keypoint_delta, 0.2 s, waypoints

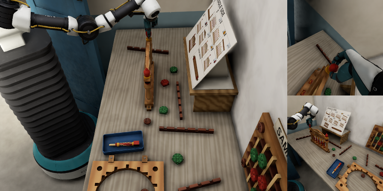R -22 772 1196, 1 100 -1, -8 1 100, 26, tips 15 26 124, 24 67 125, 6 67 125, -10 41 60, -21 41 54. Base. Camera 1024, -5 73 68, 100 6 0

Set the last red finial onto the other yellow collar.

R500503500499501515501500485t502506499i499498500m500498499r500501499l501500500 B500500500
